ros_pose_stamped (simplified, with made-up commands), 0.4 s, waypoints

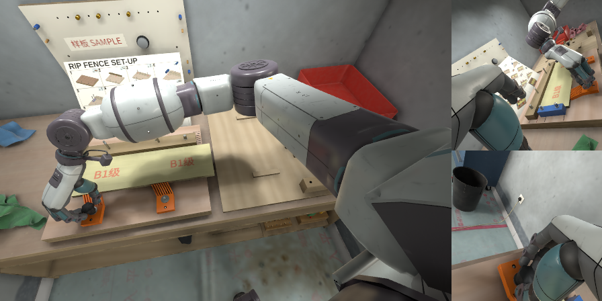R 519 232 87, 1 0 -100, -42 91 -1, 28, tips 21 34 153, 33 83 155, 9 83 154. L 636 511 241, 9 -33 -94, -22 91 -34, 119, tips 21 14 152, 30 -130 154, 6 -130 154. Base. Head -27 54. Camera 144 -34 654, 53 -27 -81, -46 -89 0
right_pose: {position: {x: 0.5193, y: 0.2318, z: 0.0869}, orientation: {x: -0.216, y: 0.976, z: -0.003, w: 0.002}}
right_gripper: {position: 0.0283}
right_thumb: {thumb_x: 0.0211, thumb_y: 0.0340, thumb_z: 0.1534}
right_index: {index_x: 0.0335, index_y: 0.0826, index_z: 0.1546}
right_middle: {middle_x: 0.0094, middle_y: 0.0828, middle_z: 0.1543}
left_pose: {position: {x: 0.6358, y: 0.5111, z: 0.2413}, orientation: {x: -0.117, y: 0.978, z: -0.174, w: 0.024}}
left_gripper: {position: 0.1190}
left_thumb: {thumb_x: 0.0214, thumb_y: 0.0135, thumb_z: 0.1519}
left_index: {index_x: 0.0299, index_y: -0.1296, index_z: 0.1536}
left_middle: {middle_x: 0.0058, middle_y: -0.1302, middle_z: 0.1545}
base: {forward: 0.0000, left: 0.0000, turn_left: 0.000}
head: {pan: -0.478, tilt: 0.937}

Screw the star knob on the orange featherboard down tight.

right_pose: {position: {x: 0.5194, y: 0.2330, z: 0.0862}, orientation: {x: -0.447, y: 0.895, z: -0.003, w: -0.003}}
right_gripper: {position: 0.0083}
right_thumb: {thumb_x: 0.0233, thumb_y: 0.0529, thumb_z: 0.1485}
right_index: {index_x: 0.0326, index_y: 0.0722, index_z: 0.1518}
right_middle: {middle_x: 0.0080, middle_y: 0.0725, middle_z: 0.1514}
left_pose: {position: {x: 0.6359, y: 0.5113, z: 0.2410}, orientation: {x: -0.117, y: 0.977, z: -0.174, w: 0.023}}
left_middle: {middle_x: 0.0058, middle_y: -0.1301, middle_z: 0.1545}
head: {pan: -0.477, tilt: 0.937}
